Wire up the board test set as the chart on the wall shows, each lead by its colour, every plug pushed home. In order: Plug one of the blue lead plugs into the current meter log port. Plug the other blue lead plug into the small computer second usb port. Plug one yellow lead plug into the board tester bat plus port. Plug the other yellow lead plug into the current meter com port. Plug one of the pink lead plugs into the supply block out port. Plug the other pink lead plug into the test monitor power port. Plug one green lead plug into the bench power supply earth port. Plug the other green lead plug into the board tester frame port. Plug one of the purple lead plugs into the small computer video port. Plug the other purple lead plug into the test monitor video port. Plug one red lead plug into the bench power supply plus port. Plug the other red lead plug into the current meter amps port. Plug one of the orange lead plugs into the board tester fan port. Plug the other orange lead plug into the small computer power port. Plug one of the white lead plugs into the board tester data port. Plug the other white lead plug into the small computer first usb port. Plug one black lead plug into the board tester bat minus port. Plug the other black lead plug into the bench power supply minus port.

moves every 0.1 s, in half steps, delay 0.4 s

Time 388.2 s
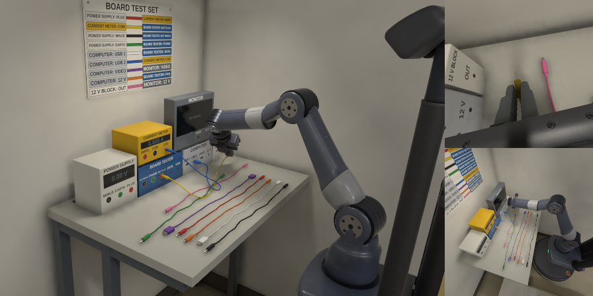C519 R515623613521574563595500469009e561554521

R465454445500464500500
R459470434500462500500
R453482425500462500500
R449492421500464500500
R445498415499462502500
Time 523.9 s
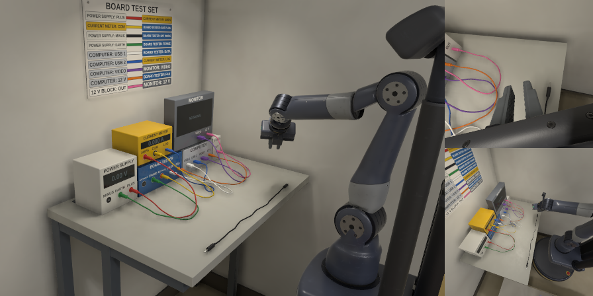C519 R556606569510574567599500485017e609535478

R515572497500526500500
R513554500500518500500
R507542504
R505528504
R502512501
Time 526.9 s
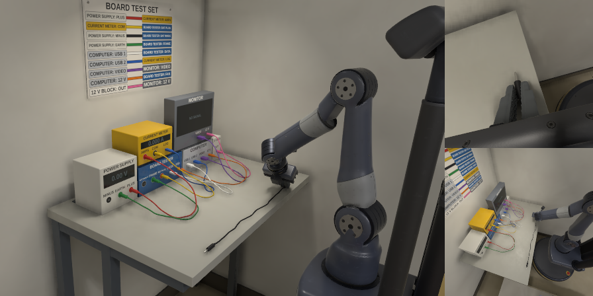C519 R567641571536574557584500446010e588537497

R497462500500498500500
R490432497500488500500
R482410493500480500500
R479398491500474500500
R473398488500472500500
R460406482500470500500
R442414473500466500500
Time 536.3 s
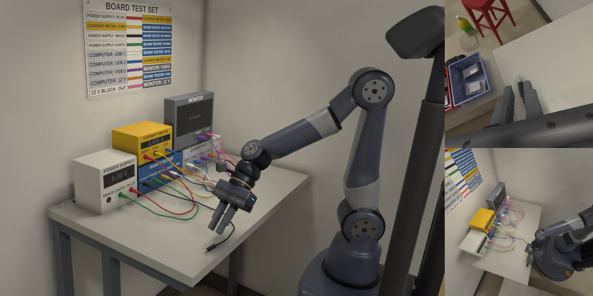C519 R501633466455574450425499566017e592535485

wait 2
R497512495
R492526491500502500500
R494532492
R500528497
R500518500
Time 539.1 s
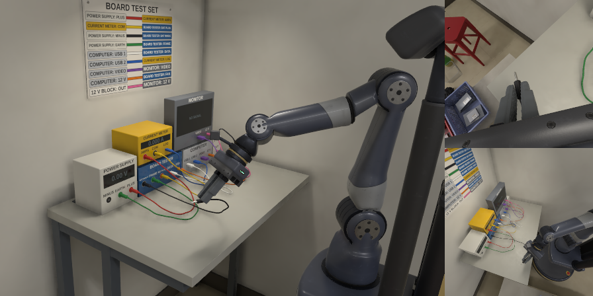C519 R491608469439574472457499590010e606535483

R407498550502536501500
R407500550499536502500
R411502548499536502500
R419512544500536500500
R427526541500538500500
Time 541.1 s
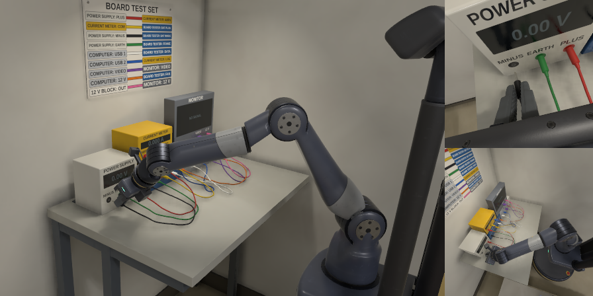C519 R430632502444574536553499585010e542558482

R487498510502502504500
R484498513502500504500
R484496513
R483498512502500501500
R481498513
R480498515502500504500
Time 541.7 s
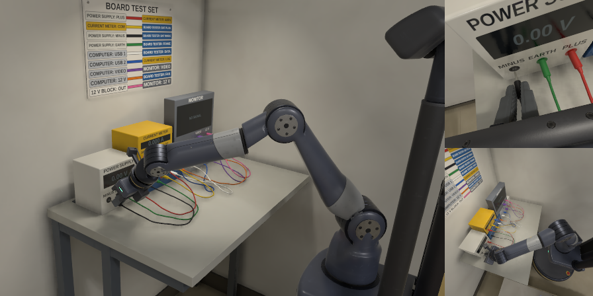C519 R428632503443573537554499584010e541559482

R480498515
R480498515
R487498510
R496498505500500503500
R503498500
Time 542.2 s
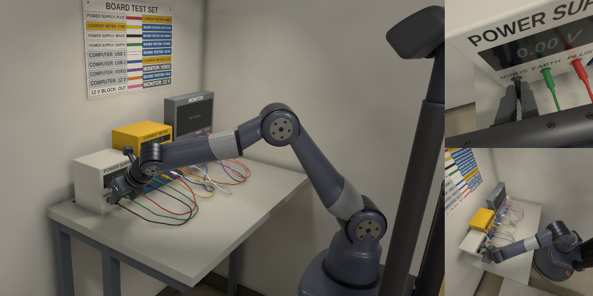C519 R425632505443573538554499584010e538562483

R506498499
R506498499500500500500
hold
hold
R504498501500500500510
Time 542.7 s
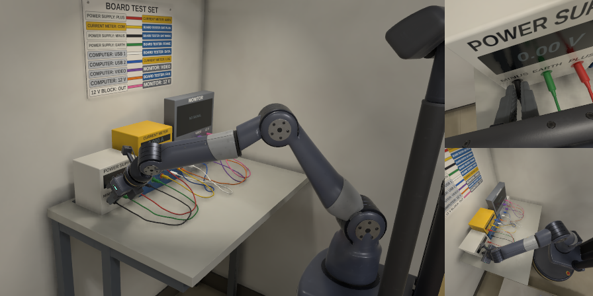C519 R425632506442573537554500584010e538561483

R504498501500500500508
hold
hold
R504496498
R515488492
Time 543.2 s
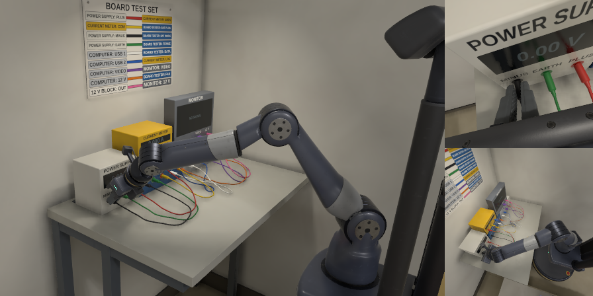C519 R425632506442573537554500584010e538561483

R527476483500500500505
R542454475
R551434470500502500515
R543414476
R533402486500500500521
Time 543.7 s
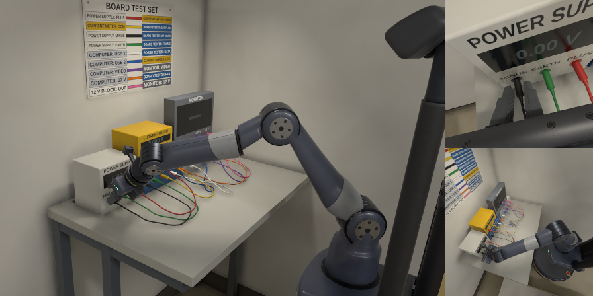C519 R426631505442573537554499584018e540560483

R541406501
R559416510498498499515
R579442521498496496500
R592468530498494496506
R597482537498492496500
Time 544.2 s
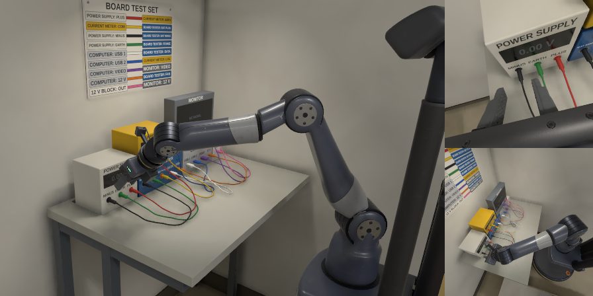C519 R437610499442573538554499584050e556548480

R600488539498494496507
R599492538498494496500
R600492539498494496507
R599492538498494496500
R600492539498494496506
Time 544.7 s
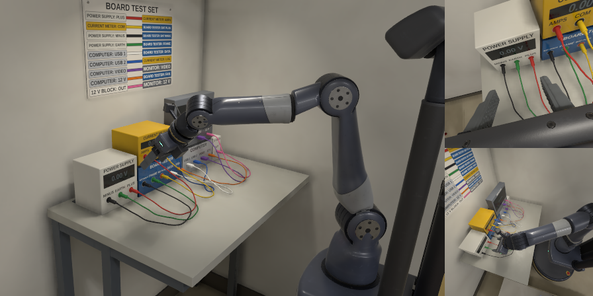C519 R460599505442575533549499587071e579538484

R599492538498494496500
R599492538498494496507
R597492539498494496500
R597492539500494497507
R599492538500494497500
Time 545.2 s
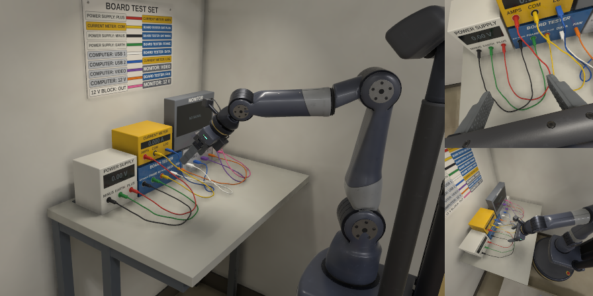C519 R487597515443577529544499590087e605535483

R599492538499494494507
R599492541499494494500
R589492537498496496500
R566496527498498496500
R536498517500498497500
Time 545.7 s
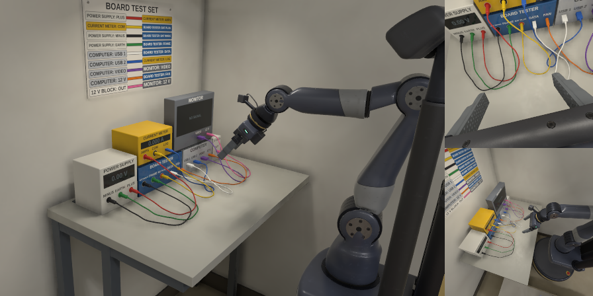C519 R514595525443579524538499592105e623538472

R510500506
hold
hold
hold
hold
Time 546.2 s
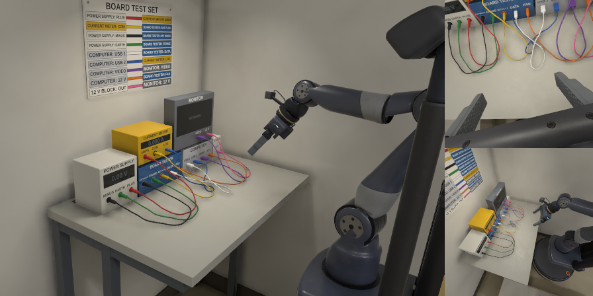C519 R532593532444580521535499594108e626540462

hold
R499500502
hold
R499502502
hold
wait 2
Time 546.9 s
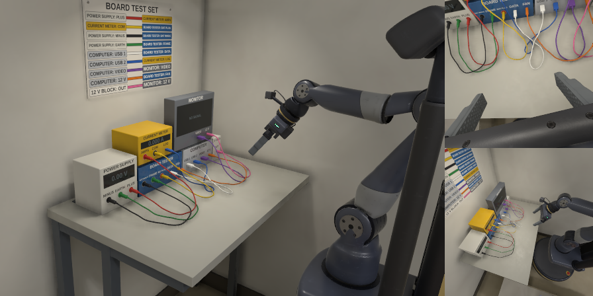C519 R532594532445580521535499594108e626540462

hold
hold
hold
hold
hold
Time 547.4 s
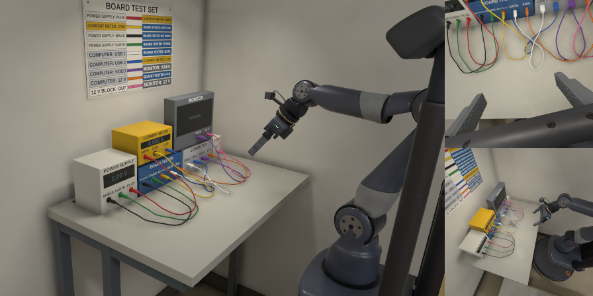C519 R531594532445580521535499594108e626540462

hold
hold
hold
hold
hold
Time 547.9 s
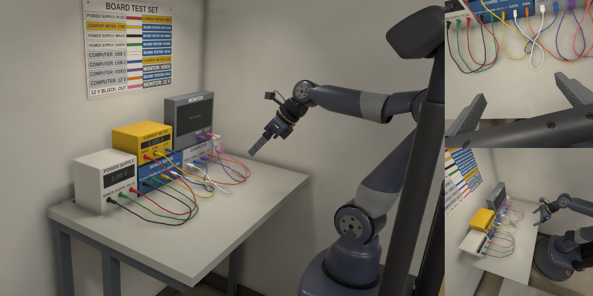C519 R531594532445580521535499594108e626540462

done
